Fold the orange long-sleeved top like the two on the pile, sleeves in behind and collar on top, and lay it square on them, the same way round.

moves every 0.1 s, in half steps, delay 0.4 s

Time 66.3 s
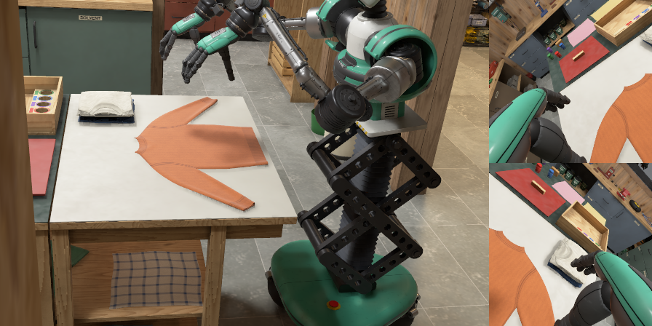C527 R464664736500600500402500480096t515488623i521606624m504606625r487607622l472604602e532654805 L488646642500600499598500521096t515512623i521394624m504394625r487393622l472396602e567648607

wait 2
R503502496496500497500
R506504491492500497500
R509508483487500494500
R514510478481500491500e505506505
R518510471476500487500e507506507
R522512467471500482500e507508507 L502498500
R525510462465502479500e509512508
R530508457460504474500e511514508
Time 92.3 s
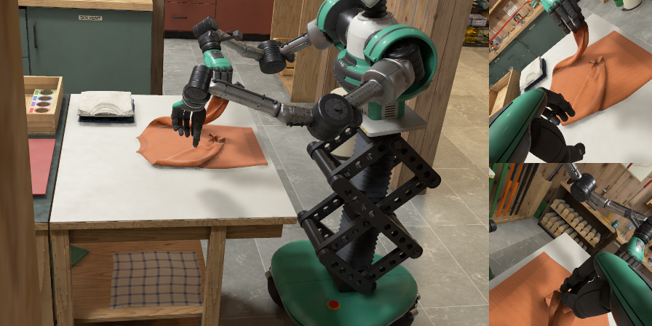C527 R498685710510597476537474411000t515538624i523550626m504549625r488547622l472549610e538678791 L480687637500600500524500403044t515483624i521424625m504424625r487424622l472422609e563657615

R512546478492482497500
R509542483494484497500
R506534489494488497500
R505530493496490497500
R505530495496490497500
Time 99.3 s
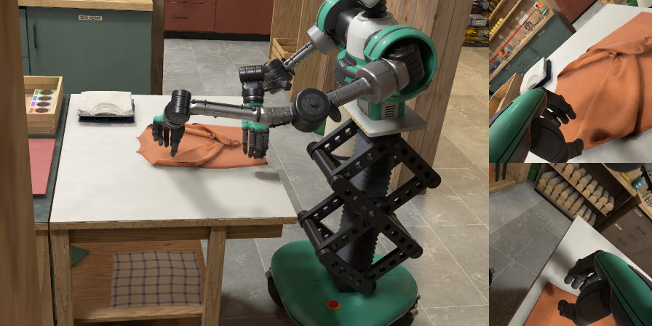C527 R525709668500600502517502402026t515526624i521567625m504567625r487568622l472571609e541687767 L464707657492599511524512404033t515477624i521429625m504429625r487428621l472427609e553661632

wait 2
R500504502 L502504500
R499508504 L502510502
R499512504 L502512502
R501512504 L500512502
R501514504 L500514502
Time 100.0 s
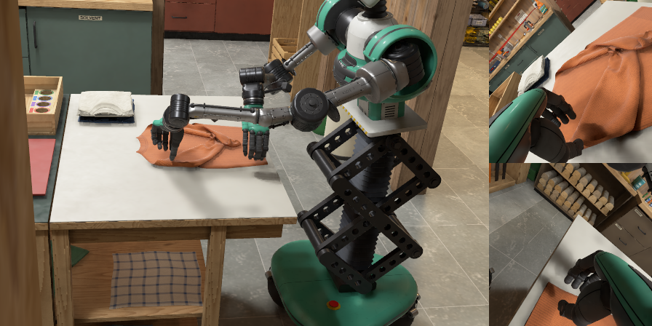C527 R525710668499600502517502401026t515526624i521567625m504567625r487568622l472571609e541687767 L464709658492599510524512404033t515477624i521429625m504429625r487428621l472427609e552661634

R500512502 L502514502
R500512502 L502516500
R500512500 L500514500
R500512500 L500512500
R500510500 L500508500
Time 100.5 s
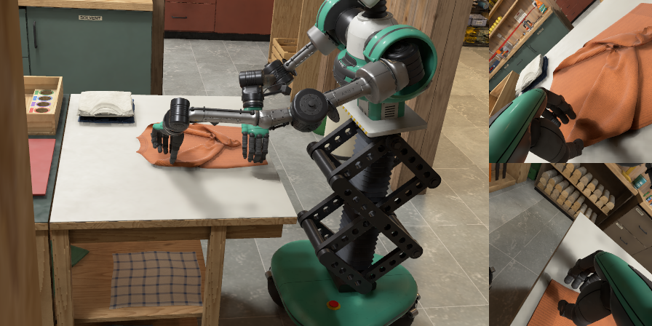C527 R525713669500600502517502401026t515526624i521567625m504567625r487568622l472571609e542688768 L464712658492599511524512404033t515477624i521429625m504429625r487428621l472427609e552662635

Rr500498500l500498500
Rt500505499i500498499r500495500l500494500 L500508500t500502501
R500504500t501508498i500496499m500499500
Rt501508499
hold
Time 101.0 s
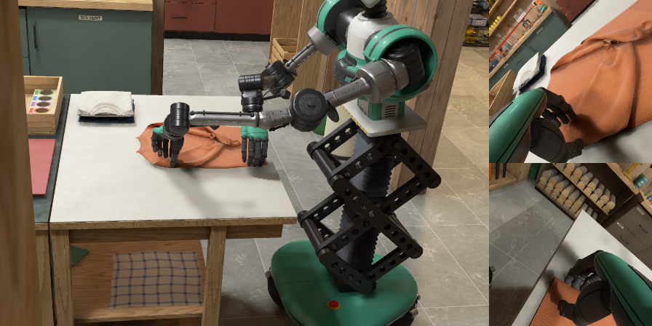C527 R525716669499600502517502401026t515526624i521567625m504567625r487568622l472571609e543688768 L464715658492599510524512404032t515476624i521429625m504429625r487428621l472427609e552662636

Rm500499500r500499500 Lt500503501
Rt500504499i500498500m500498500r500498500l500499500 Lt500499500i500502500m500502500r500503500l500503500
R500504502t501513495i499493498m500495499 L500508502t500496500i500505500m500504500r500505500l500505500
R499502504t502524490i499487496m500493498r500498500l501498500 L499508504498500500500m500504500r500505500l500505500
Rt503522490i499488496m500493498 L499506506t500496500i500505500m500504500r500505500l501505500
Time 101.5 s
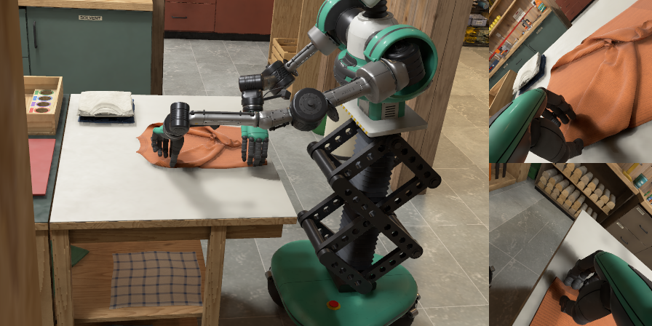C527 R525716669499600502517502401016t516533623i521564624m504566624r487563622l472565609e543689768 L464715658492599510524512404032t515476624i521429625m504429625r487428621l472427609e552662636

R497500506t502516493i500490497r500498500l500498500 L501506508498500500500t500496500i500505500m500504500r500505500l501505500
R497500506t502515493i500488496m500495499r500498500l500497500 L501504508498500498500i500505500m500504500r500505500l500505500
R499500506t502516493i500487496r500497500 L501504506496500497500t501496500i500505500m500504500r500505500l500504500
R499500504i499486495m500494498r500497500l500497500 L499504506t501496500i500505500m500504500r500505500l500504500
R499500506t502517492 L499504506498500500500t501496500i500505500m500504500r500505500l500505500
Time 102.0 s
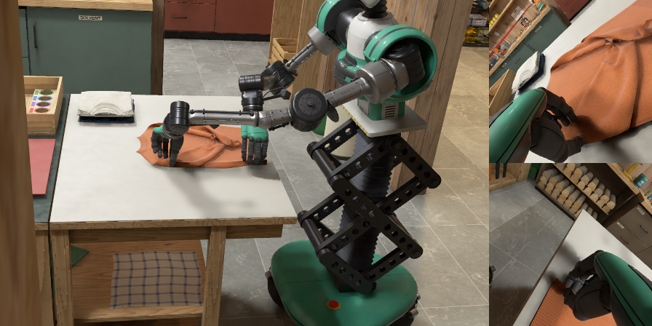C527 R525716669499600502517502401000t516545619i520559623m504560623r487561622l473563609e543689769 L464715659492599509524510404023t515472624i521435625m504434625r487435622l472434609e552662636

Ri499485494m501493498r500498500l500498500 L499504506498500500500t500496500i500506500m500504500r500505500
R499502504t503518491 L501504506496500499500t500496500i500506499m500505500r500505500l500505500
Rl500499500 L501504504t500496500i500507499m500505500r500505500l500505500
R500502502i500484494r500499500l500499500 L499504504496500499500t500495500i500506499m500505500r500505500l500505500
Lt500494500i500505499m500505500r500505500l500505500
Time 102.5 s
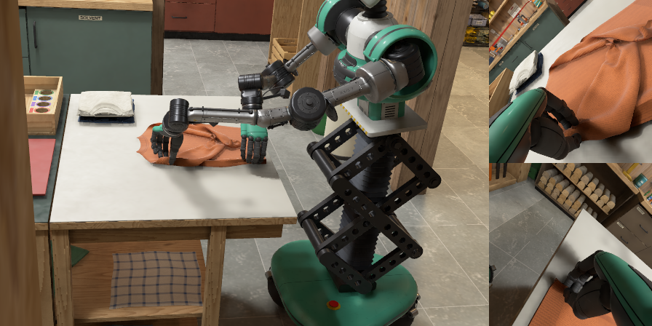C527 R525716671499600502517502401000t516546620i520559624m504559623r487557622l472559609e543689770 L464715660493600506524508403011t515467624i521442626m504440625r487443622l472441609e552662637

Rm500493497r500499500 Lt500493500i500506499m500505500r500504500l500505500
Rt503519491 Lt500498499m500506500
Rr500499500l500499500 Lt500494498i499503499m500502499
Ri500483494 Lt501481494i498508497m500505497
R500502500m501492497 Lt503469488i498514494m501507495
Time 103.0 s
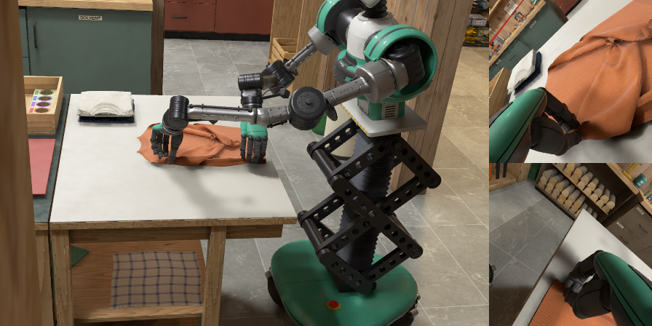C527 R525716671499600502517502401000t516546620i520559624m504558624r487555622l472557609e543689770 L464715661493600504524505403003t515465625i522448626m504447626r487451622l472449609e551662637

Rt503519490r500499500 Lt504462482i498519491m501510494
Rt503520490l500499500
Ri499482493m500492497r500499500
Lm501508496
Rt503521489i500482493r500499500
Rm500492496l500499500
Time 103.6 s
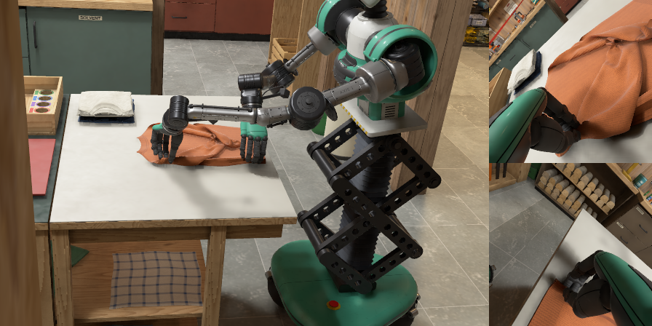C527 R525716671499600502517502401000t516546621i520559625m505558624r487554622l472556609e543689770 L463715661493600504524505403000t515462625i522448626m504450625r487453622l472451609e551662637

Rr500499500
hold
Rm501493497
hold
Ri498482493
hold
Rt502522489r500499500
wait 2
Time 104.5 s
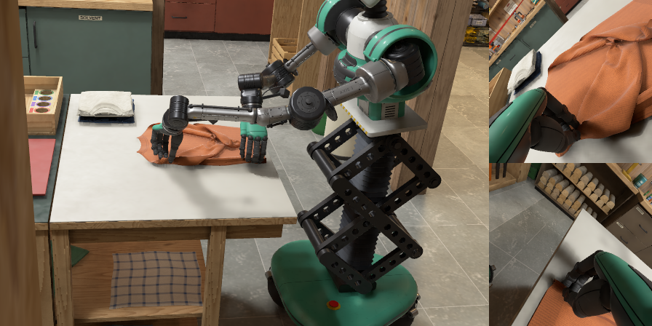C527 R525716671499600502517502401000t517545621i521558625m504556624r487553622l472554609e543689770 L464715661493600504524505403000t515462625i521448626m503450625r487453622l472451609e551662637

Ri499481493m500493497
hold
Ri500481492l500499500 Lm501509496
Rt503523488m501493497r500499499
Ri500481492
Lt504463483i498520491
Lt504463482
Rm501494497 Li498521490
Lt505463482
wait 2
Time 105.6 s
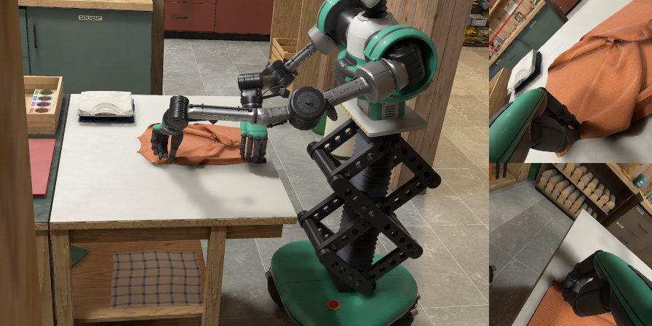C527 R525716671499600502517502401000t517545622i521558626m504554624r487551621l472553609e543689770 L464715661493600504524505403000t515462625i521448626m502451625r487453622l472451609e551662637

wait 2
R500498500 L502500500
R500492502 L502494502
R499486504 L500490502498500498500
R501484504 L499486504
R501484506498500500500 L499484508498500500500
R499486506494500499500 L501488508496500499500
R499488508492500499500 L498488510
R500490510492500499500 L498490510498500500500
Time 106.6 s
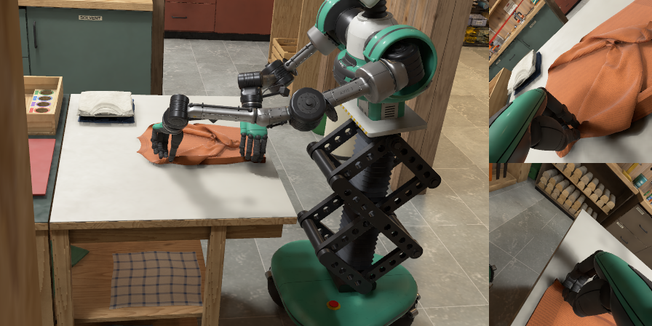C527 R524715672499600502517502401000t517545622i521558626m504554624r487551621l472553609e543688771 L464714661494600503524504403000t515461625i521447626m502451625r487453622l472451609e551662637

R500492512494500499500 L498490514498500500500e496492499
R498494512494500499500 L499490516496500499500e496492499
R498496512494500497500 L498492514
R500496510 L498496510
R501498506498500500500 L499498506
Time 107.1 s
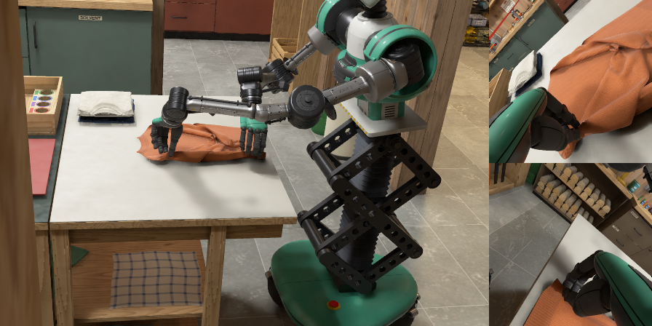C527 R524711673500600497517497402000t517545622i521558626m504554624r487551621l472553609e543689773 L463711663495600501524502403000t515461625i521447626m502451625r487453622l472451609e551660637

hold
R500500500
hold
hold
hold
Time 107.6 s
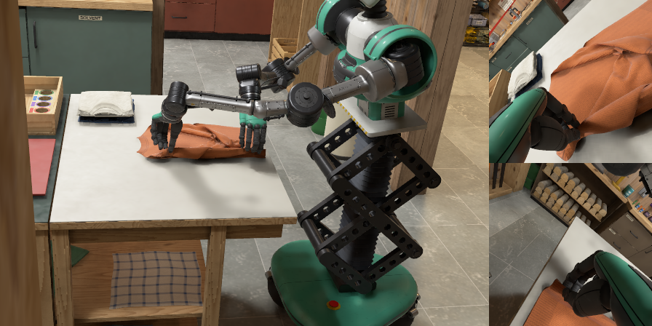C527 R524710676501600493517493402000t517545621i521558626m504554624r487551621l472553609e544689777 L463710666495600499524500403000t515461625i521447626m502451625r487453622l472451609e550659638

R499500506 L499500506
R498500512 L498500512
R499502518 L499500516
R498502520 L499500516
R499504518 L499502516
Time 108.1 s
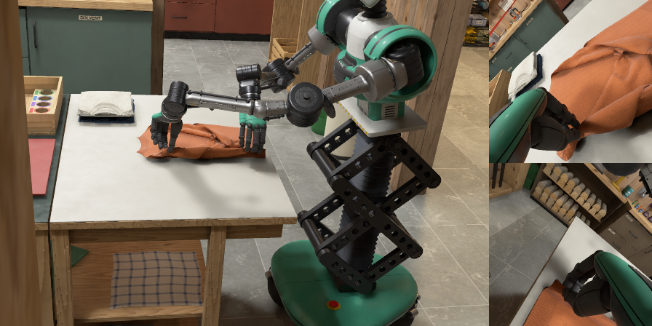C527 R524710676501600493517493402000t517545621i521558626m504554624r487551621l472553609e544689777 L463709666495600499524500403000t515461625i521447626m502451625r487453622l472451609e550659638

R497506516 L498502514
R498510514 L498506514
R499512514 L498508512
R500512512 L498510510
R499510508 L499508508
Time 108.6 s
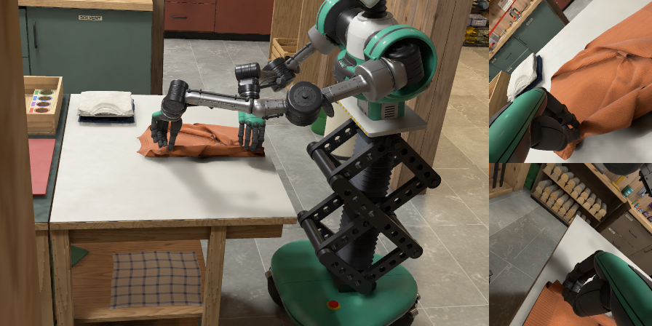C527 R523711680501600493517493402000t517545621i521558626m504554624r487551621l472553609e545689780 L462710670495600499524500403000t515461625i521447626m502451625r487453622l472451609e550659640

R499506504
hold
hold
hold
hold
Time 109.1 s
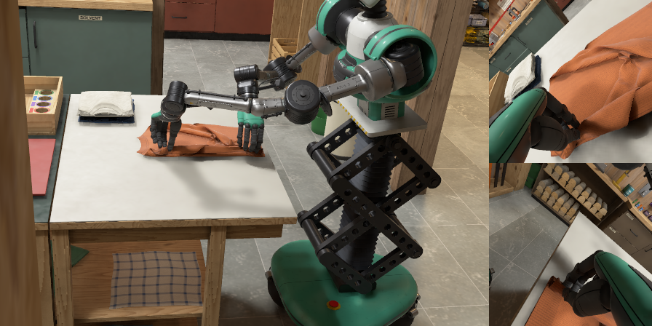C527 R523713683501600493517493402000t517545621i521558626m504554624r487551621l472553609e546690783 L462712673495600499524500403000t515461625i521447626m502451625r487453622l472451609e549659642

hold
R500500502504500501500 L500500502502500500500t504465483l500499500
R499500504506500501500t501512494i499488495m500499499r500504501l500504500 L499500504504500501500t503477490i499513495m502501498r500495500l499495501
R499498504508500501500t499494501i500500499m500507501r500511501l500510500 L499500506506500503500t501498497i500497499m501490500r500488500l499486501
R501498506508500501500t498483503i500508500m500512502r501510500l500512500 L501500506506500503500t500512499i499487500m501488500r500485500l500484500
R501498508510500502500t498480503i500509500m500512501r500511500 L501500508506500501500t499514500i499486500m501484500r501490500
R498498514510500502500t499486502r500507500l501507500 L498498512506500501500t499514500i499488498m501489500r500491500l501493499
R497498516508500501500t500495501i500502500m500502500 L497498516506500501500t500505500i500496499m500495500l501495500
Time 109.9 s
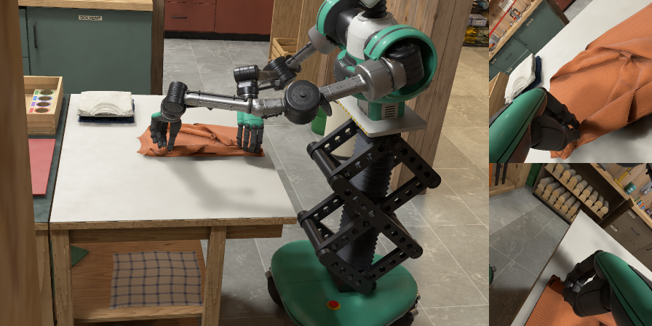C527 R522714684501600495517495402000t517545622i521558626m504554624r487552621l472554609e546689783 L462712673495600500524502403000t515461625i522447626m503451625r487452622l472450609e549659642

R497498516508500501500 L497500518506500501500i500500499l501497500
R498500514506500501500t500501500l500501500 L499500516506500501500t500499500
R498500514506500501500 L498500514i500501500
R499500514 L498500512502500500500
R498498512 L498500512
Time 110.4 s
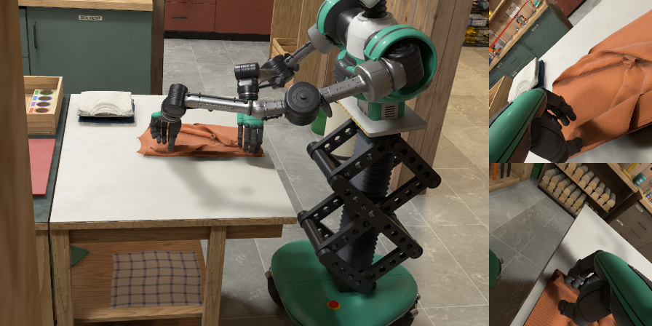C527 R522714687499600503517503402026t515526625i521567625m504567625r488567622l473568609e544688783 L461712676493600506524507403028t515475624i521432625m504433625r487434622l472432609e549661643

R498500512 L500500512
R498500510 L500500512
R500500510 L498500512
R498500512 L498500510
R498500512 L498500510
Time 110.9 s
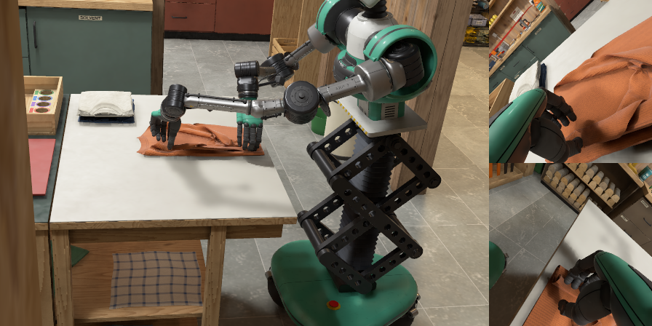C527 R521714690499600507517507402025t515527625i521567625m504567625r488567622l473569609e544687785 L460712680493599509524510403026t515474624i521433625m504433625r487433622l473431609e549661645

R498500512 L500500512
R500500510 L498500512
R500500512 L498500512
R500500512 L498500512
R498500510 L500502510
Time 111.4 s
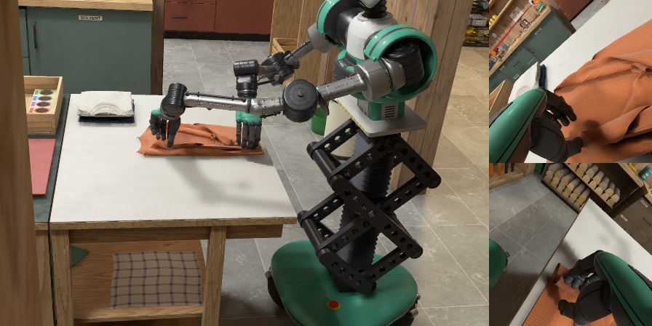C527 R521714693499600507517507402025t515527625i521567625m504567625r488567622l473569609e544687787 L460712683493599509524510403026t515474624i521433625m504433625r487433622l473431609e548660647

R499500506
L500500502
hold
hold
hold
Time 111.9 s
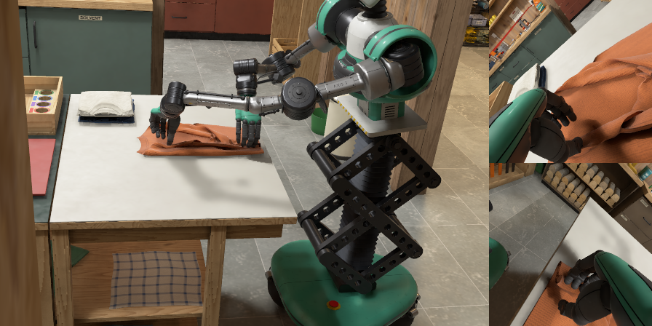C527 R521714696499600507517507402025t515527625i521567626m504567625r488567622l473569609e545686790 L460713686493599509524510403026t515474624i521433625m504433625r487433622l473431609e547660649

R501500494 L503500496
R502500488 L501500492
R502500486 L502502488
R502500486 L502500488
R502500486 L502500490
R502500486 L502500490
